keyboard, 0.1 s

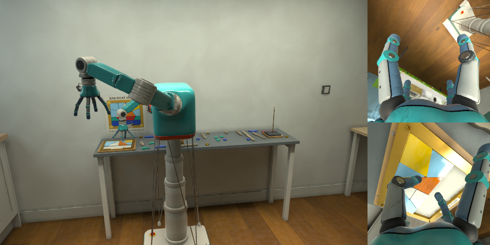R -511 677 2045, 0 100 2, -9 2 -100, 41, tips 0 -28 123, 96 0 108, 0 27 124, -94 0 111. L -419 253 1141, 0 100 0, -11 0 99, 126, tips 0 73 123, 73 0 123, 0 -73 123, -73 0 123. Base. Camera 738, -1 26 97, 100 2 0

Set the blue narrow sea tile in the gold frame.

R> d12 r1 w10 e11
